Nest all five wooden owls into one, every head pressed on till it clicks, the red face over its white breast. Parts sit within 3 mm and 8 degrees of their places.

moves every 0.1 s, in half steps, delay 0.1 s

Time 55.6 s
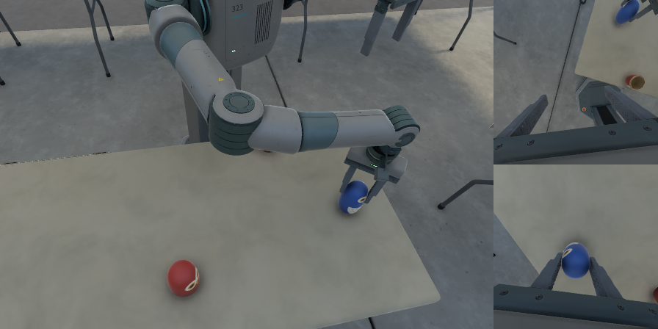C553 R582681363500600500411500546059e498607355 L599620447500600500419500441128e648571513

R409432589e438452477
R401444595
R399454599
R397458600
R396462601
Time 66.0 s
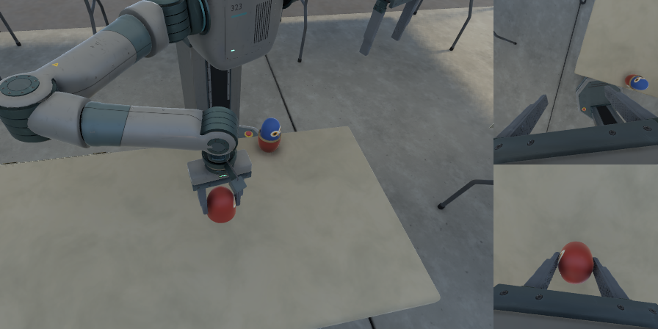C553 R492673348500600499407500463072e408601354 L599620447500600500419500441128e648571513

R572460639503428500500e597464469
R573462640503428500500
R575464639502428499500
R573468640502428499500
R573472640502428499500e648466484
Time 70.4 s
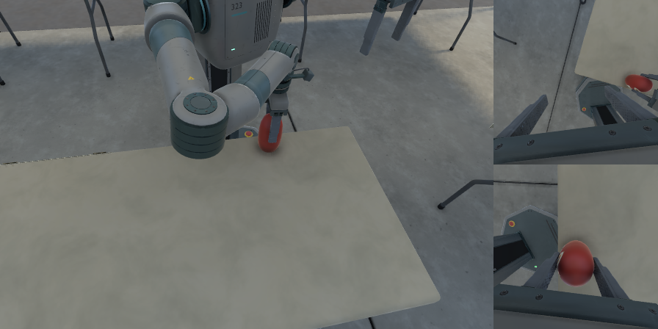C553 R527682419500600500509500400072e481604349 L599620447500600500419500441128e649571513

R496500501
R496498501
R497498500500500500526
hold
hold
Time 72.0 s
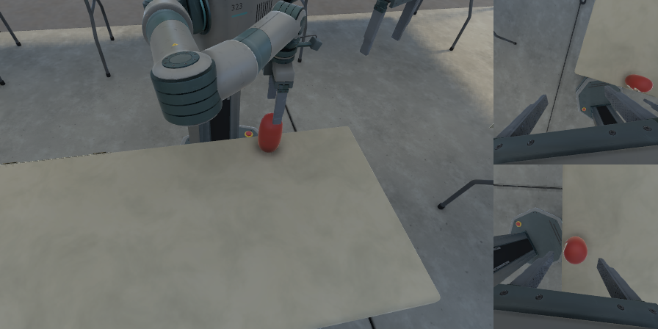C553 R527656419501600499509499400098e478584350 L599620447500600500419500441128e649571513

R497432502
R497460500
R497480500
hold
hold
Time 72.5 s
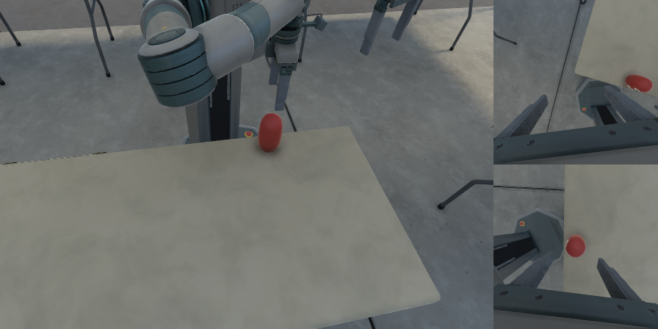C553 R526645419500600500509500400098e475576352 L599620447500600500419500441128e649571513

R498498501
hold
hold
hold
hold
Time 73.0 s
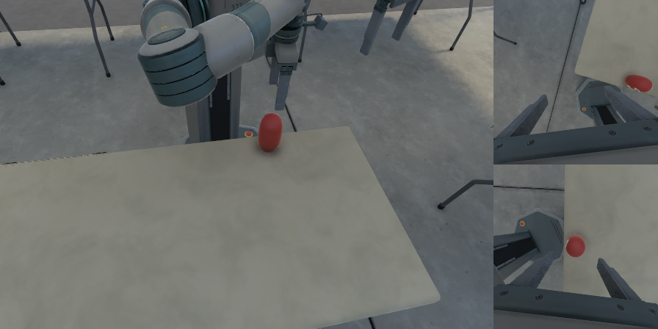C553 R527645419500600500509500400098e475576352 L599620447500600500419500441128e649571513

hold
hold
hold
hold
hold
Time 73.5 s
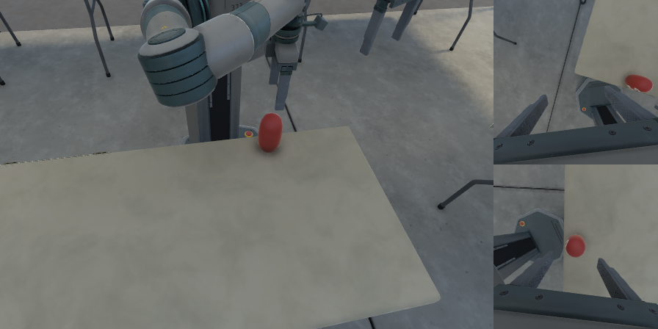C553 R527645419500600500509500400098e475576352 L599620447500600500419500441128e649571513

done
